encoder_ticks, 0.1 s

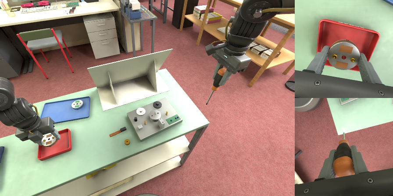R joints 125 27 -127 97 -66 28 -137, 554 -260 280, 0 0 -100, 92 39 0, 29. L joints 97 67 -122 119 -66 -10 -16, 385 437 62, 0 0 -100, 41 -91 0, 59. Torso joints 716. Base. Camera 128 3 649, 65 2 -76, 3 -100 0
3466,2355,599,3149,1292,2365,487,29,3147,2806,662,3401,1298,1934,1864,59,716,0,0,2048

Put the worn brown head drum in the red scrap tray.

3466,2354,599,3147,1292,2366,486,0,3117,2795,660,3388,1322,1917,1862,49,716,0,0,2048
